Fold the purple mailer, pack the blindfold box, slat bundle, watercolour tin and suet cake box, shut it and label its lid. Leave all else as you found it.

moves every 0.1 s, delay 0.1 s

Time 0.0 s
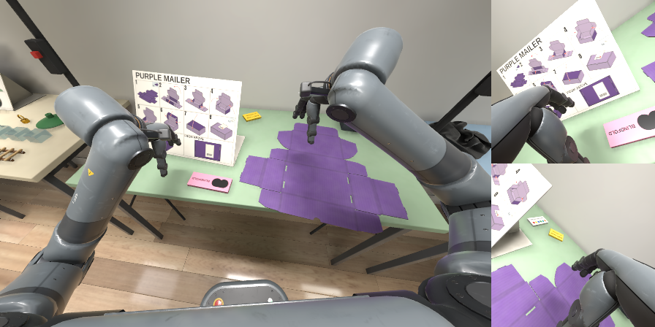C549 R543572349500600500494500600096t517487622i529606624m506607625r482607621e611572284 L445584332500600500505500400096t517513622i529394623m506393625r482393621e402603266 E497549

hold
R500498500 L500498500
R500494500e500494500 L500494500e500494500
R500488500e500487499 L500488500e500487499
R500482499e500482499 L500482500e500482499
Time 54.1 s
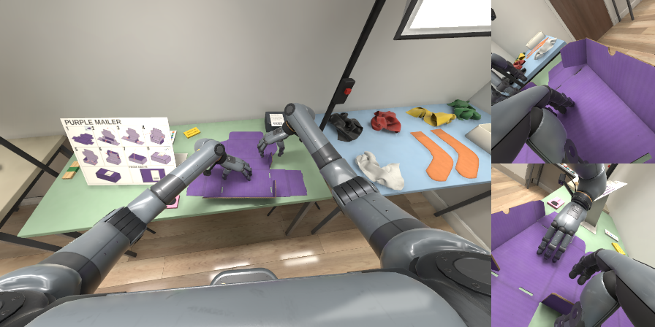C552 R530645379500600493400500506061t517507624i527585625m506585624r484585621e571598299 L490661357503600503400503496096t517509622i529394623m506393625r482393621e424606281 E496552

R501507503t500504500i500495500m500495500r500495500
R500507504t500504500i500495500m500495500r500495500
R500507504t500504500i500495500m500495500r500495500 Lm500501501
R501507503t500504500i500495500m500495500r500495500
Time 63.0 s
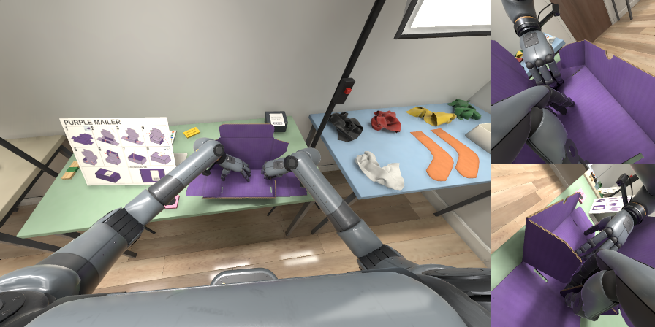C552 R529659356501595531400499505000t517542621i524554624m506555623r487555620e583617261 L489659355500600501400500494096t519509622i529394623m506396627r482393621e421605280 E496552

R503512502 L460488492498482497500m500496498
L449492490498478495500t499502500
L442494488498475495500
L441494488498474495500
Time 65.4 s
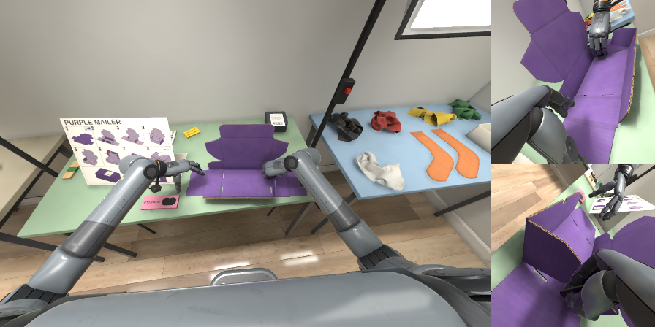C552 R530660356501595531400499505000t517542621i524554624m506555623r487555620e584617261 L442648344513599502430511430093t517513622i529394623m506413623r483405622e396607242 E496552

Lm500520467r502529451
Lm500505486
Lm500502493r500500490
Lm500500495r500500496
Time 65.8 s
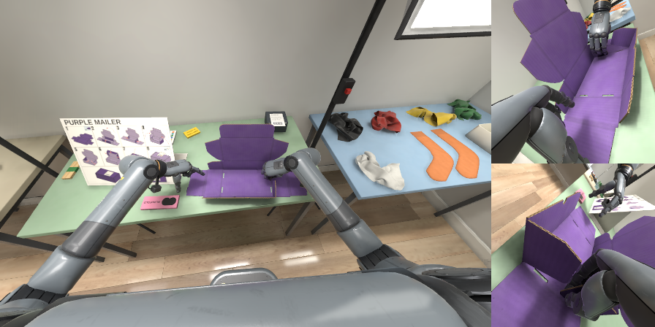C552 R530660356501595531400499505000t517542621i524554624m506555623r487555620e584617261 L442648344513599502430511430071t517513622i529395624m506456580r487460570e396607242 E496552

L501503506500497499500t500497501i500502501m500500496r500500498
R503511502 L502506511502491496500e511510495
L504509514503486495500t500495501i500504501
L504510514503485495500t500496501i499509502
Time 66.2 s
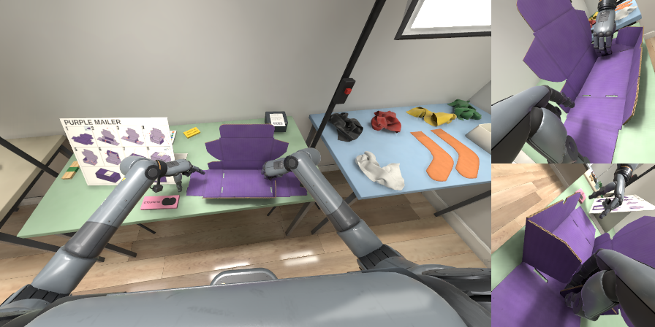C552 R530660356501595531400499505000t517542621i524554624m506555623r487555620e584617261 L442649346516599504434514426069t517511622i529396624m506456575r487460567e398608241 E496552

L504510514503485495500t500499500i500504500
L504510514504485495500t500496501i500502501
L505509515504485495500t500485502i499510501m500500498r500500498
L504508515504485495500t500496501i500502500m500501500r500501500
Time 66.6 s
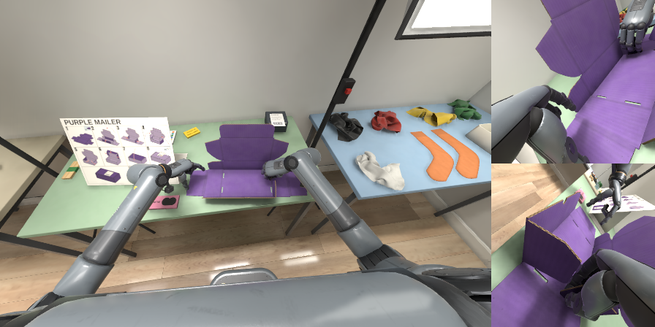C552 R530660356501595531400499505000t517542621i524554624m506555623r487555620e584617261 L444652352522597513454522414062t517508623i528402625m506456575r487460567e406614238 E496552

L504507515503488496500t500497500i500501499m500500501r500500501
L504506515502493498500t499501499i500498499m500500501r500500501
L503504516t500500499i500502499
L503503516501499500500t500498499
